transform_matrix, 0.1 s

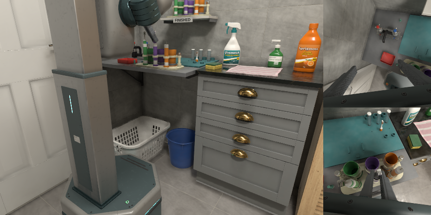R 417 -22 1044, 48 -22 -85, -41 -91 1, 17. L 497 264 1335, 7 31 -95, 42 -87 -25, 128. Base. Camera -654 -836 1093, 76 55 -35, 58 -81 -1
right matrix: 0.775 -0.409 0.482 0.417 -0.344 -0.913 -0.221 -0.022 0.531 0.005 -0.848 1.044; gripper: 0.017
left matrix: 0.904 0.422 0.075 0.497 0.381 -0.871 0.311 0.264 0.196 -0.252 -0.948 1.335; gripper: 0.128
base: 0.000 0.000 0.000

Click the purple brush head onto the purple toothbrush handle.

right matrix: 0.771 -0.409 0.489 0.417 -0.345 -0.913 -0.219 -0.023 0.536 0.000 -0.845 1.040; gripper: 0.000
left matrix: 0.904 0.422 0.074 0.497 0.381 -0.871 0.311 0.264 0.196 -0.253 -0.948 1.334
